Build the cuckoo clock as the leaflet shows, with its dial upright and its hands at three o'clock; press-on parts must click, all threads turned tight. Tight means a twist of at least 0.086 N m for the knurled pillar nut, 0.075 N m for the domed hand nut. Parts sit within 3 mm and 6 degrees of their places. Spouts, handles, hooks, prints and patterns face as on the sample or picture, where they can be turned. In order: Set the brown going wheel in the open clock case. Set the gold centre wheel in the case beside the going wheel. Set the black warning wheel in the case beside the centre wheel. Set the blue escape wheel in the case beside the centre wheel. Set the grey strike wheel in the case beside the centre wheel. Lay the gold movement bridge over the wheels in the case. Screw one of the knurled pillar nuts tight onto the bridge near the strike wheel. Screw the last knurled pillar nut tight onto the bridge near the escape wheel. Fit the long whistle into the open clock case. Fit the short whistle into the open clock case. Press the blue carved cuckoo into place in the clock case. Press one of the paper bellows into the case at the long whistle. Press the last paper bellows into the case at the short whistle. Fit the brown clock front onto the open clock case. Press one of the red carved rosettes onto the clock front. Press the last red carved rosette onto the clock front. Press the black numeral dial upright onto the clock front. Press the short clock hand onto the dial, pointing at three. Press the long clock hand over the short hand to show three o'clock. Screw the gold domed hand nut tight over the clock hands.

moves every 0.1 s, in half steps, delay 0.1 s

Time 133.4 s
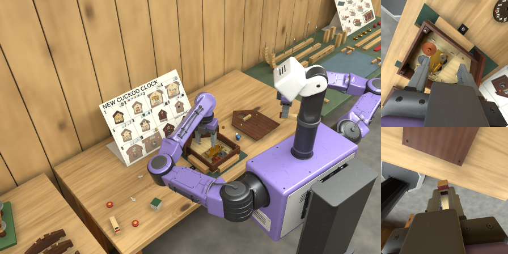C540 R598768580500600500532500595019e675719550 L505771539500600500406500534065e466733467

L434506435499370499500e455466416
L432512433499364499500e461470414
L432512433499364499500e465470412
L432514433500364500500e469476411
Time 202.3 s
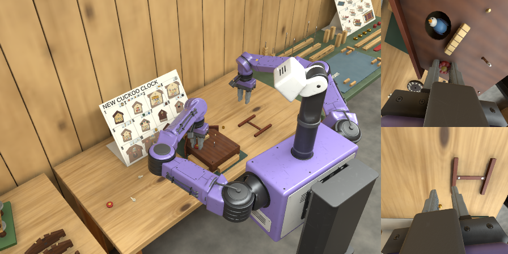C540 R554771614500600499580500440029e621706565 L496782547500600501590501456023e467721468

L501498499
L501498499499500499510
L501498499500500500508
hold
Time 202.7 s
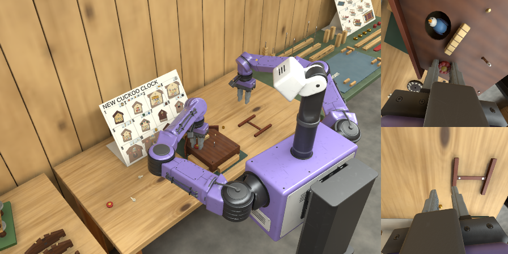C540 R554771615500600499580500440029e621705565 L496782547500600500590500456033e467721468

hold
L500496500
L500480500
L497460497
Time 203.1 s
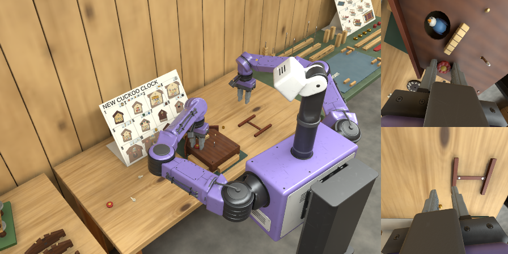C540 R554771614500600499580500440029e621705565 L496781546500600500590500456031e467721468

L485452490
L467456476500500500508e483480470
L439474455e468496448
L413490436499502499500e456506423
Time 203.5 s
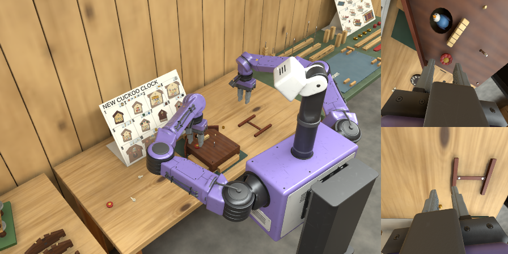C540 R555771614500600499580500440029e621705565 L494775545500600500590501456039e466718466

L392504423499504499500e451514406
L381514414e453518396
L379520411500504500500e458518394
L377522409499504501500e465522395
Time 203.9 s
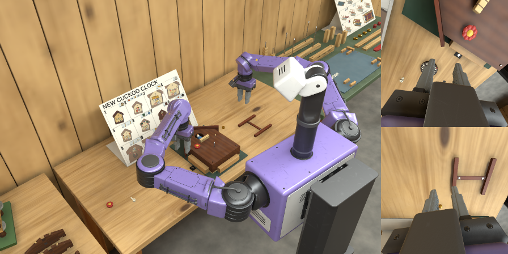C540 R554771614500600499580500440029e621706565 L478775534500600500589500454039e459719454

L377524409e473520394
L376524408499504501500e479520402
L376524408e485522405
L376522408500504500500
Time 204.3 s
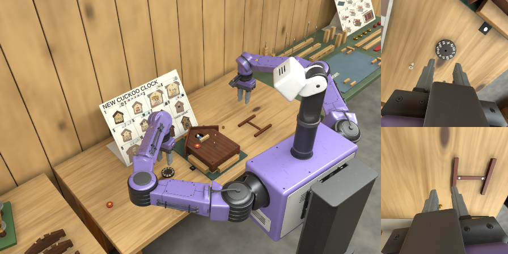C540 R554771614500600499580500440029e621706565 L460779520500600500588500453039e454722438

L376522408
L376524408500504500500
L377524409
L374524409499504501500e504512439
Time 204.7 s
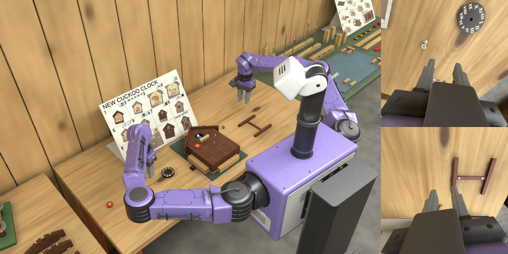C540 R554771614500600499580500440029e621705565 L441782507500600501587500451039e453725425

L377524409e505512449
L377524409499504501500e506512459
L381524414e507512469
L390526420
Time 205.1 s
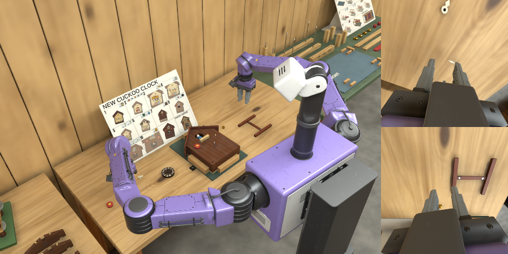C540 R554771614500600499580500440029e621706565 L422786493500600500586500449039e454726416

L409522432500502500500
L431518449
L459510467
hold
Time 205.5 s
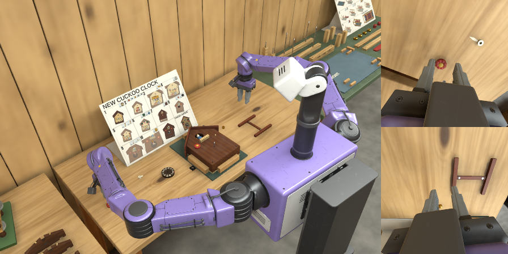C540 R554771614500600499580500440029e621706565 L408789483501600500586499448039e454728413

hold
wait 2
L500500500
L500502500
L497516500500498500500
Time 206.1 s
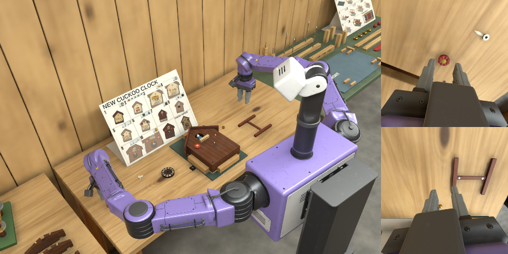C540 R554771614500600499580500440029e621706565 L407790482500600500586500448039e454728413

L497530500500494503500
L497542500
L497544500
L500534500500498500500
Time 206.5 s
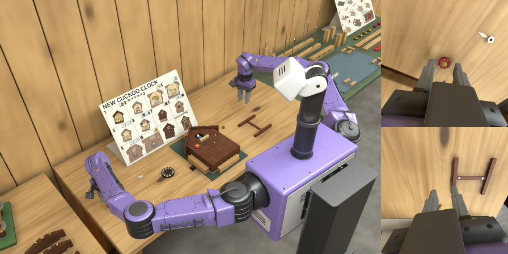C540 R554771614500600499580500440029e621706565 L406794482499600500587501450039e454728413

L500520500
hold
hold
hold
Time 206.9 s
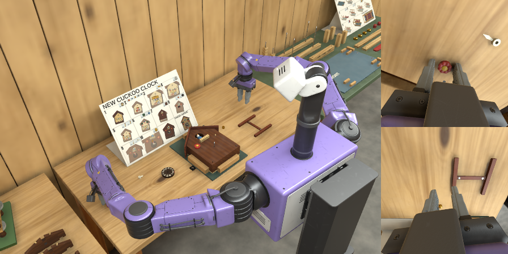C540 R554771614500600499580500440029e621706565 L406797482500600500587500451039e454729414

L500500500500500500461
hold
hold
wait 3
L500478500
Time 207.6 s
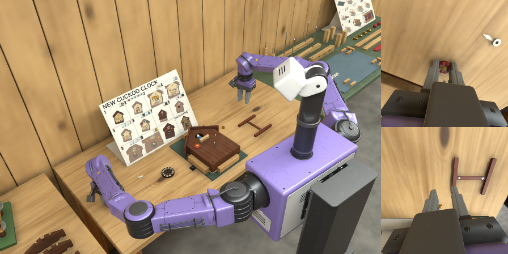C540 R554771614500600499580500440029e621706565 L406797482500600500587500451023e454729414

L501454501
L507432504
L517424512
L541432530e499486499
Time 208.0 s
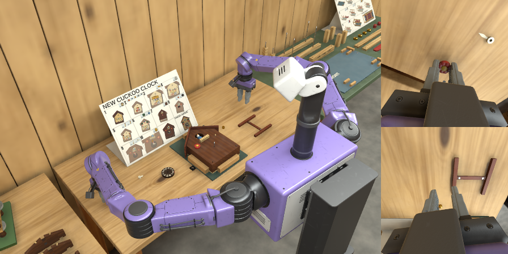C540 R554771614500600499580500440029e621706565 L406791482500600500587500451023e454728414

L568444549e497490506
L592456570e497494517
L610466583500498500500
L621470592
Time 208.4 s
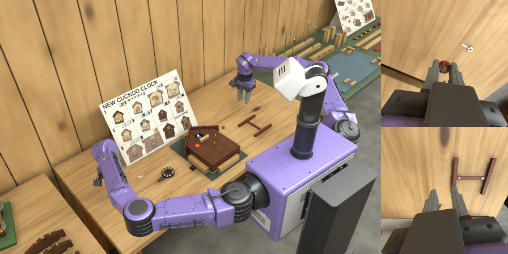C540 R554771614500600499580500440029e621706565 L416782489499600500587501451023e454726414

L626474594
L627476592499498499500
L627476592e498486565
L628476594e500486576
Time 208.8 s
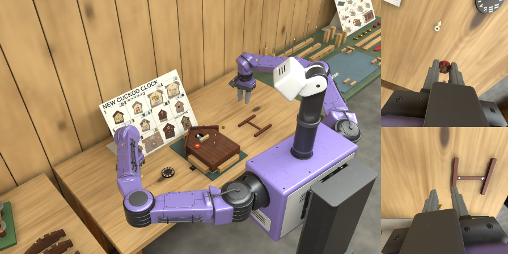C540 R554771614500600499580500440029e621705565 L435778503499600500588501452023e453724420

L627476595501498499500e503486579
L627476595e507484587
L626476594501498499500e512480592
L626476594e518480595
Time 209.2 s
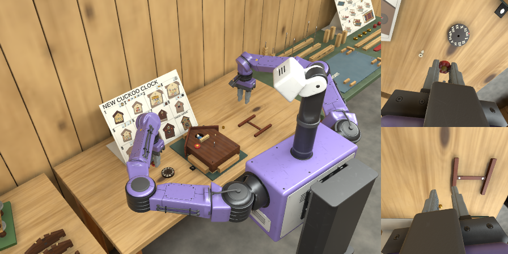C540 R554771614500600499580500440029e621706565 L454775518500600500588500453023e454722432

L626476594500498500500e526478604
L627476595500498500500e533478606
L627478595e541480609
L628478594501498499500e549482608
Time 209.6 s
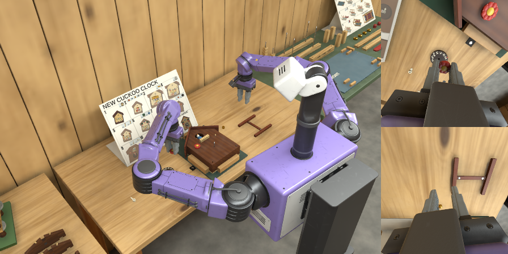C540 R554771614500600499580500440029e621705565 L473771532500600499589500454023e457718447

L627480595e560478611
L628480594501498499500e568480609
L627482595e578482607
L627484595501496501500e587488602
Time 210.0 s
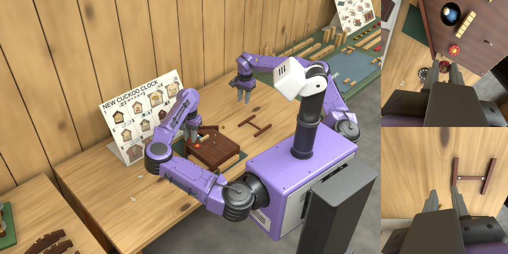C540 R554771614500600499580500440029e621705565 L492768546500600499589500454023e465715464

L626486594e597494601
L615494585
L597506571
L569530551501500499500
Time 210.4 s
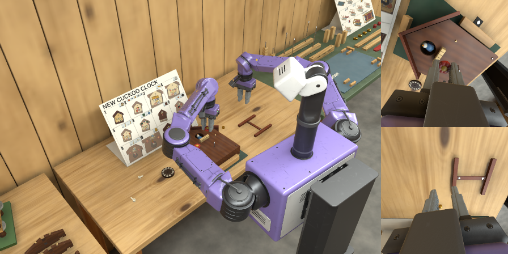C540 R554771615500600499580500440029e621705565 L510766560499600499590500456023e479714480

L541552530
L519564515
L505562506e503538509
L501544501e498530504
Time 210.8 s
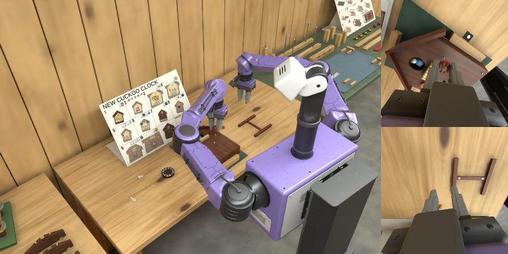C540 R554771614500600499580500440029e621705565 L517773565500600499590500456023e487716486

Le496518498
hold
hold
hold
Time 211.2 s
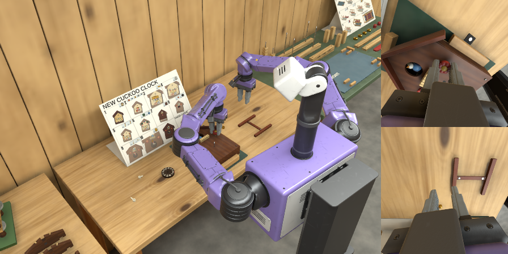C540 R554771614500600499580500440029e621706565 L517778565500600500590500456023e487720487

hold
L499508501
L499516501
L499522501
L499524499
L499524499
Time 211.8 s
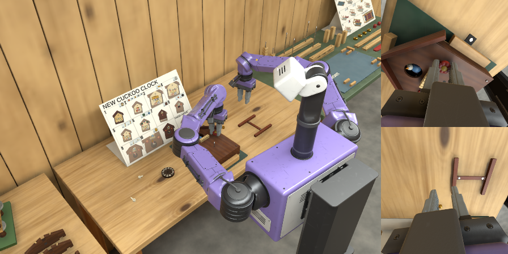C540 R554771614500600499580500440029e621706565 L517779565500600500590500456023e487720487

L499524499
L500518500
hold
hold
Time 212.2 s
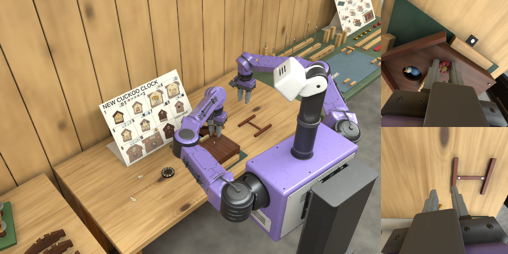C540 R555771614500600499580500440029e621706565 L517781565500600500590500456023e487721487

hold
L500508500
L500502500
L500500500
L500500500500500500510
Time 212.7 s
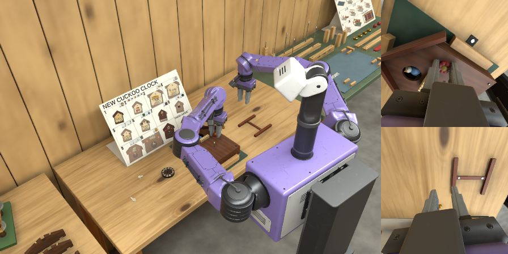C540 R554771614500600499580500440029e621706565 L517781565500600500590500456023e487721487

L500500500500500500508
L501494499
L500474497
L500452497e499484499
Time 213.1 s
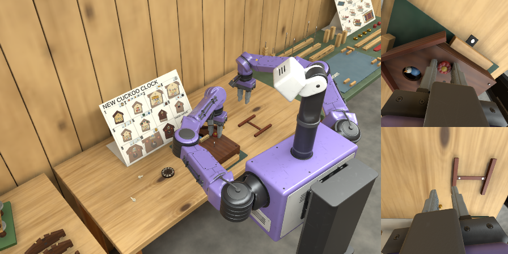C540 R554771614500600499580500440029e621706565 L517781565500600500590500456031e487721487

L492438494500506500500
R500500500 L481436485500516500540
L459452467500538500540
L434470450500560500540
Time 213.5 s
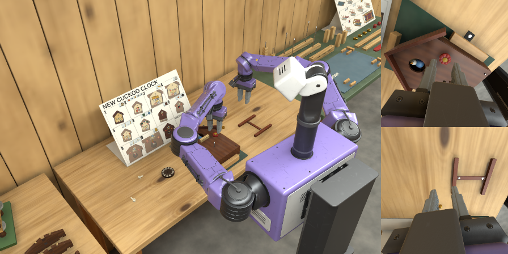C540 R554771615500600499580500440029e621705565 L516773564500600500588500452049e486718486

L410488430500582500500e416516431
L391500416500598500500e405532413
L380510407500608500500e404542400
L376516402500612500500e412548394
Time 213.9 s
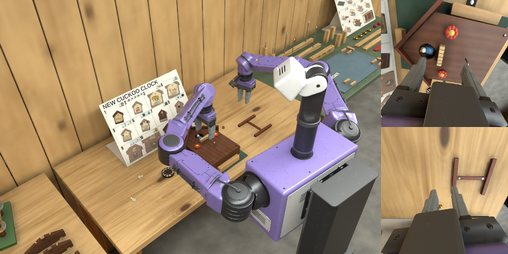C540 R554771615500600499580500440029e621706565 L503770554500600501561501421073e475719477

L376522402499614501500e422552393
Re501504501 L376528402499614501500e434556392
L379540405499612501500e447556393
L384554408499606501500e458560397
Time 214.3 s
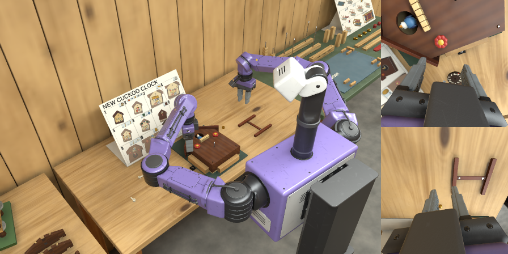C540 R554771615500600499580500440029e621706565 L484774540500600501507501400073e462726461

L395572417499590501500e469560403
L411584428499572501500e480558417
L430578445499546501500
L452564460
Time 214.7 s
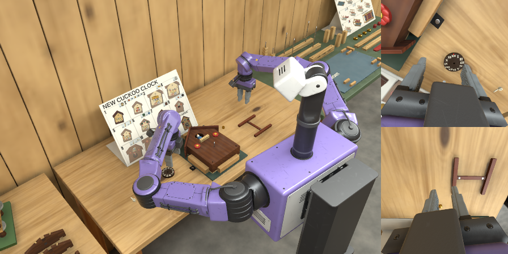C540 R554771614500600499580500440029e621706565 L469784528500600500461501408073e457735446

L471540478
L486522488500504500500
hold
hold
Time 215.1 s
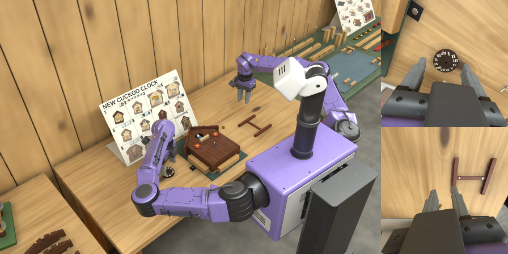C540 R554771615500600499580500440029e621706565 L464790524500600500454500411073e456739440

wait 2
L499514499500498500500
L496526498
L496536498499498501500
L496536498
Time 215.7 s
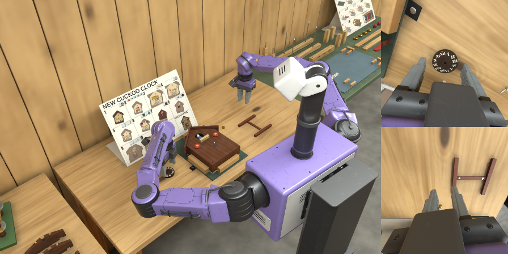C540 R554771615500600499580500440029e621706565 L464792524500600500455500411073e456740440

L499528499
L501518499
hold
hold
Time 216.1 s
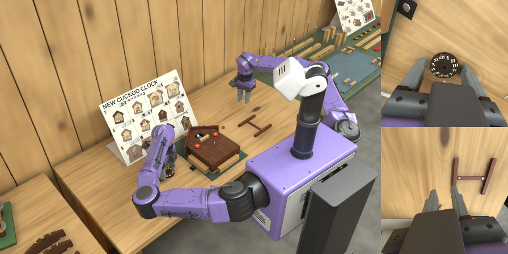C540 R554771615500600499580500440029e621706565 L463797523500600500455499411073e456741440

hold
L500500500500500500460
L500500500500500500460
L500500500500500500460
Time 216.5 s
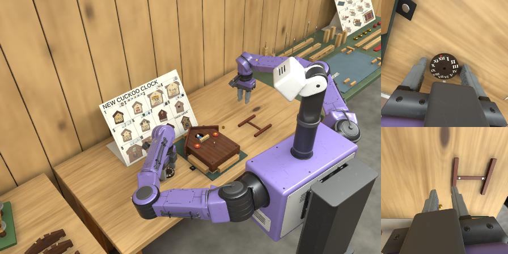C540 R554771615500600499580500440029e621706565 L463797523500600500455499411056e456741440

L500500500500500500490
L500500500500500500490
L500500500500500500490
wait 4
L501478501500496500500e500498503
L508458503500488500500
L528434512500462500500
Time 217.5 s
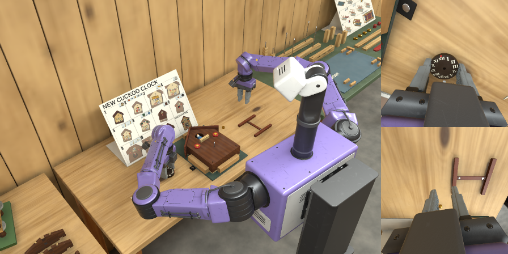C540 R554771615500600499580500440029e621706565 L463796523500600500456499410053e456741440

L550422522500432500500
L570422531500402500500e503450541
L584426537500384500500e508448553
L591436541501374499500e512446557
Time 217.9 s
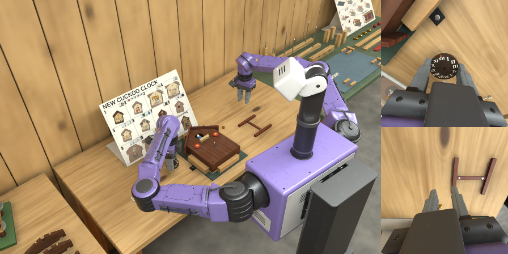C540 R554771614500600499580500440029e621706565 L470785527499600500488500401053e456736443

L593446541501368499500e516442561
Re500500500 L593454541501366499500e521442560
L593462541499364499500e526444563
L593468541499366499500e530440562
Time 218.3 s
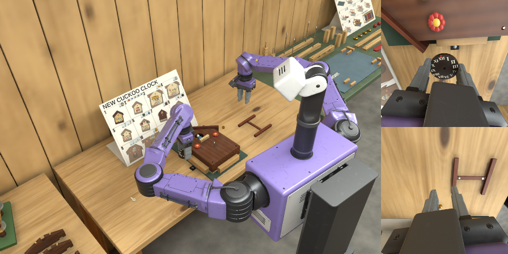C540 R554771615500600499580500440029e621706565 L484777533500600500553500415053e458728452

L593474541500366500500e536444565
L593478541500366500500e539440559
L595480540501366501500e545440560
L591488539503370500500e548444557
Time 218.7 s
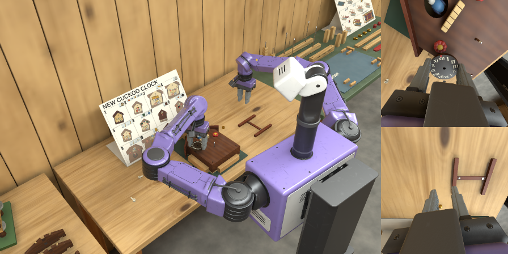C540 R554771615500600499580500440029e621706565 L498773539500600500595500469053e463719462

L586494537501382501500e550456557
L574500532501414499500e544468547
L561502528501448499500e538482541
L539502518
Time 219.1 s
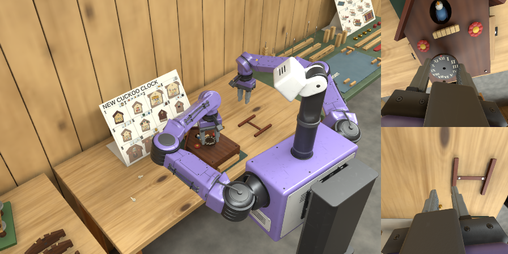C540 R554771615500600499580500440029e621706565 L511772545499600500596501526053e471711470

L522502509
L508500503
hold
hold
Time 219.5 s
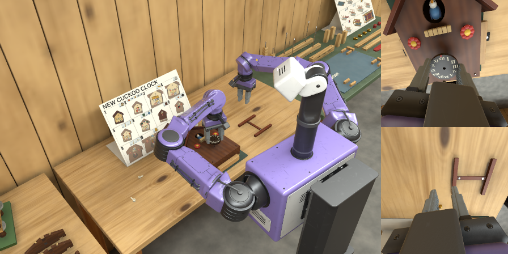C540 R554771615500600499580500440029e621706565 L515772546500600501595500533053e474710473

L503506500
L503512500499502499500
L503518500
L501520499
hold
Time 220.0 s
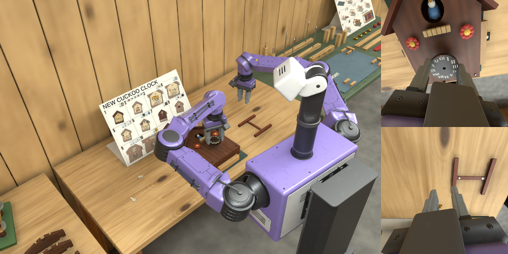C540 R554771615500600499580500440029e621706565 L515774546500600500595500532053e474711474

hold
hold
hold
L500512500
L500522500
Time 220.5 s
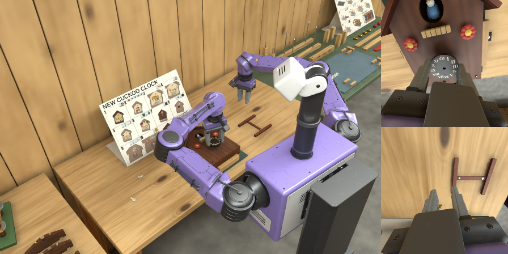C540 R554771615500600499580500440029e621706565 L515775546500600500595500532053e474712474

L500532500
L500536500e498520504
L500536500e498522504
L500532500e498522504
